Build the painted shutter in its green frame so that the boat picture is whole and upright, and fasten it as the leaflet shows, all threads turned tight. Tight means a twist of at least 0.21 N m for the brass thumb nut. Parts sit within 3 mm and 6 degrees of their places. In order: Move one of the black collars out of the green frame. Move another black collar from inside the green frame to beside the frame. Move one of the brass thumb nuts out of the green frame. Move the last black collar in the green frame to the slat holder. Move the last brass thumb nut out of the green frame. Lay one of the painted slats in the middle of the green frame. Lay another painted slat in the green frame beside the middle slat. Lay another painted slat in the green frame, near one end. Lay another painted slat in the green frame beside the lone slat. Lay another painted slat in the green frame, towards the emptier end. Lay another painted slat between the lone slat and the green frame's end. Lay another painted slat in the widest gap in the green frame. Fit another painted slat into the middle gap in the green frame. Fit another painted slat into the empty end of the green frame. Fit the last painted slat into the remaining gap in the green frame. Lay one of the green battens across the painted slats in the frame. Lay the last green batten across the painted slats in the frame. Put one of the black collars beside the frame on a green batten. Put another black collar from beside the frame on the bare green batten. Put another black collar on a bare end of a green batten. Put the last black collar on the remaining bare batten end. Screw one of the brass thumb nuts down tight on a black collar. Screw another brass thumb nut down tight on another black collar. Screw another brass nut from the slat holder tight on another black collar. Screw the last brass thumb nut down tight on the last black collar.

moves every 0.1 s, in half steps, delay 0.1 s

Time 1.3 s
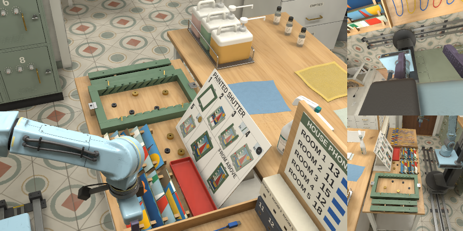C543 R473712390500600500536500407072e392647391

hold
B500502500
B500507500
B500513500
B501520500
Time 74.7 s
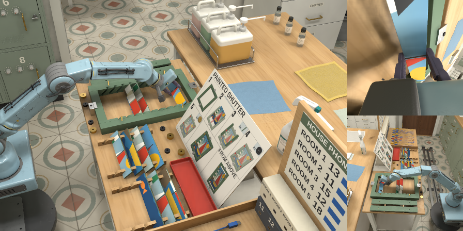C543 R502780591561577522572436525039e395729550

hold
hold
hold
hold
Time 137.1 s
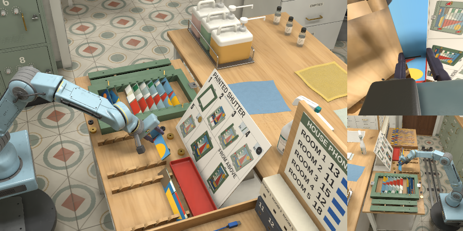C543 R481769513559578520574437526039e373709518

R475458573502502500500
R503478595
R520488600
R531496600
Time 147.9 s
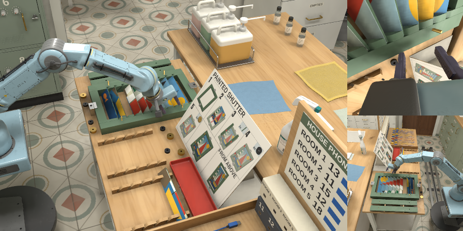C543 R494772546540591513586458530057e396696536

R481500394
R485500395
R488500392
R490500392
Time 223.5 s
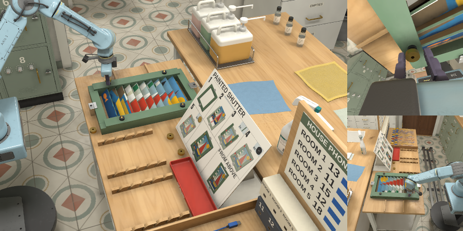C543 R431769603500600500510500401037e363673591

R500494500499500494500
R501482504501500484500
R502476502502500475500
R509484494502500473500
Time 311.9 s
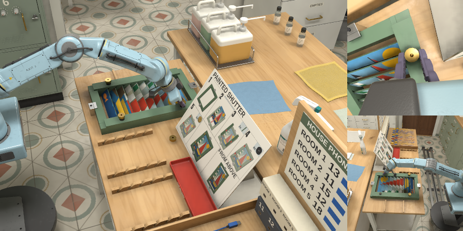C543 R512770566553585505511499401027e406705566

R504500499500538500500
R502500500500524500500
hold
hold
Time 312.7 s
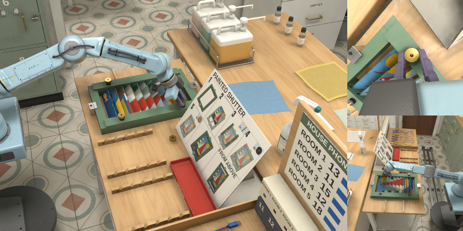C543 R513770566551585486474499403026e407715573

R502500500500522500500
hold
hold
R500500500500504500512
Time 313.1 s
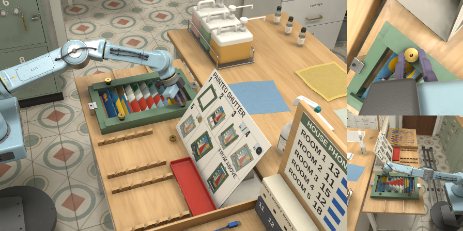C543 R514770566549585479463499407025e407718573

hold
hold
hold
R500496500
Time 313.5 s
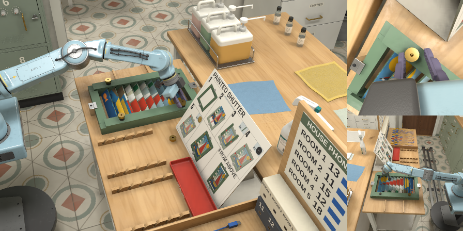C543 R514770566549585479461499408037e408718573

R502476502
R502454500500498500500
R492452477502484502500
R484464452502470502500e482424487
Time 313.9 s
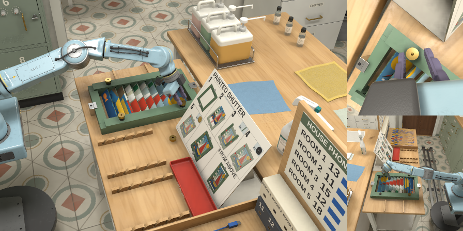C543 R514765566549585479462499408037e408716572

R480476440500464502500e484424474
R480488442501462504500e489434457
R480494442501462504500
R480498440501462504500
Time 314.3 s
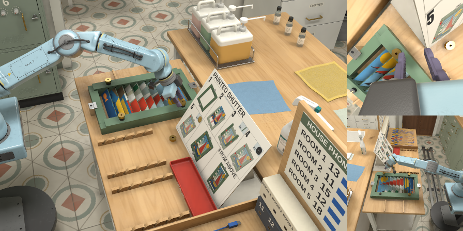C543 R510759553550586494490499401037e404698563

R480502442501462504500
R480506442499462504500
R478516441499462504500
R480528442501464504500
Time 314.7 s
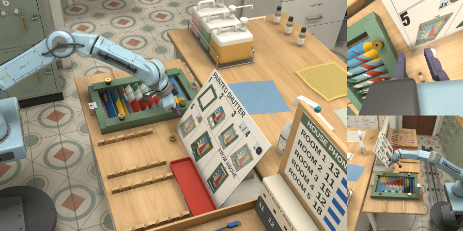C543 R505760540547588508519499402037e404690547

R483552446501466504500
R484570454500470502500
R489560469500480502500
R493540481498490500500
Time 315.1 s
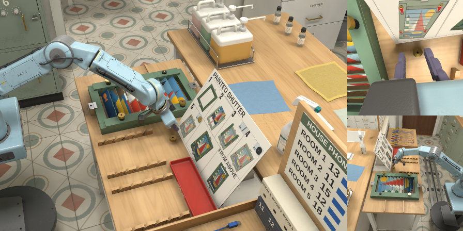C543 R501772529542589519542500409037e407693534

R497518492500496500500
hold
R500500500500500500500
hold
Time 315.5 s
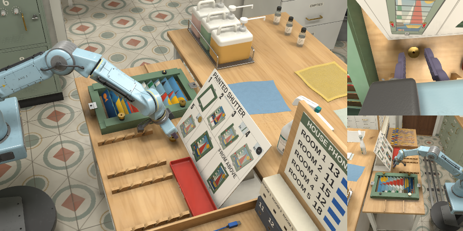C543 R501776527541589521545500410037e408694532

hold
R500518498
R499534496
R501536496498500500500
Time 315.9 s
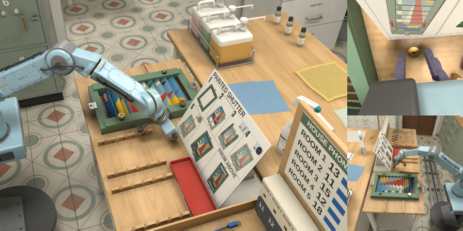C543 R501778527541589520545500410037e409696532

R502524498
R502516498
R501508496
hold
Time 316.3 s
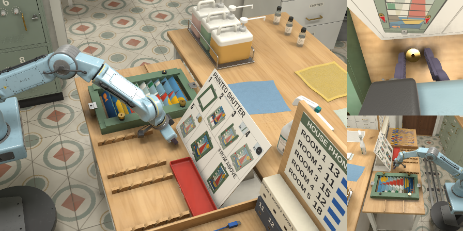C543 R501783527541589520545499411037e410698531

hold
R500500500
hold
R500500500500502500463
hold
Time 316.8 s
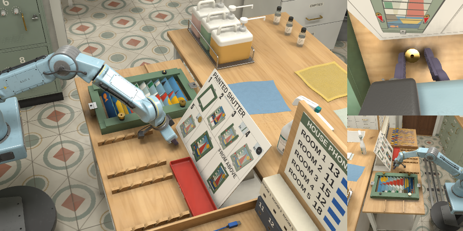C543 R501783526541589519544499410037e410698531

R500500500500500500500
hold
hold
hold
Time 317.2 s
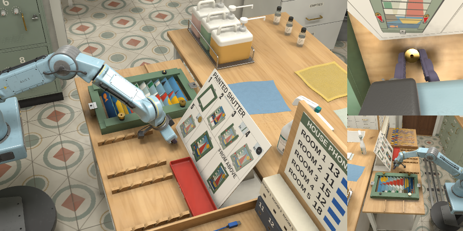C543 R501783526541589519544499410027e410698531

R500496500
R500478500
R499454504
R496436525500498500500
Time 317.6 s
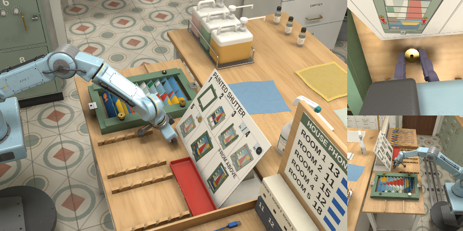C543 R501780526541589519544499410027e409697532

R494430552500494500500
R492444576500492500500
R490464589500492500500e482478554
R489484595500490500500e487488557
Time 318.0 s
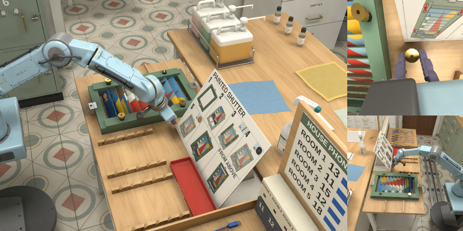C543 R500767539541589521548499412027e405689538

R488492599500490500500
R488498599500490500500
R488500601500490500500
R490500599500492500500
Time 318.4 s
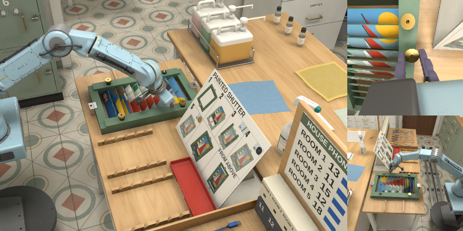C543 R497765563539589524555499417027e402688552

R490500601500490500500
R488500599500490500500
R488500597500492500500
R488500599500492500500
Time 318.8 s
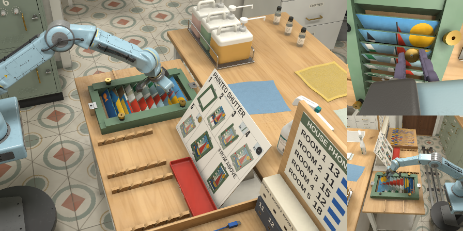C543 R494765586537589527561499421027e400690563

R490500599502490500500
R490500597502490500500
R490498597500490500500
R489500595500490500500
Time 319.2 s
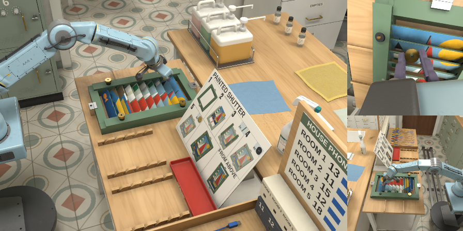C543 R492765608534589530567499425027e399695573

R490500589500492500500
R492500564500494500500
R495498543
R499500518
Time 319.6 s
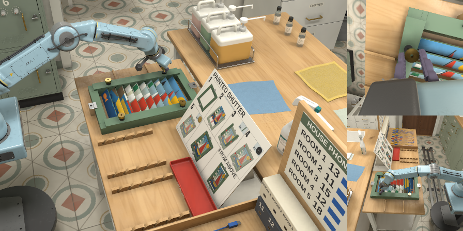C543 R490765622533589531570499429027e398702579

hold
R500500500
hold
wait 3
R500508500e497506507
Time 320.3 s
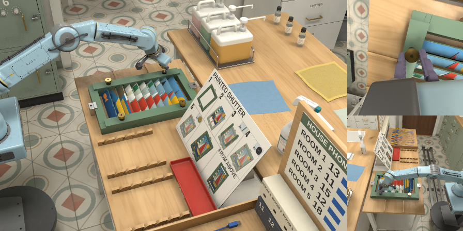C543 R490765623533589532570499429027e398702580

R500518500
R500518500
R500510500
R500508500
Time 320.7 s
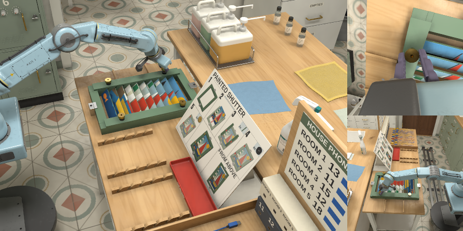C543 R490768623533589532570499429027e398704581

R500508500
hold
R500502500500502500500
R502502502500516498500
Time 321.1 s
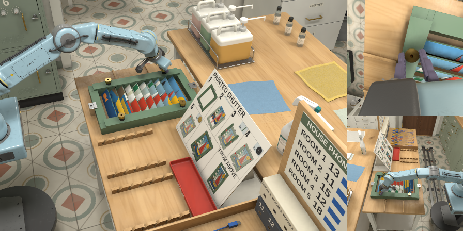C543 R490770623533589532570499429027e398704581

R504504501500532500500
R504504501500538500500
R504504501500540500500
R504504501500540500500
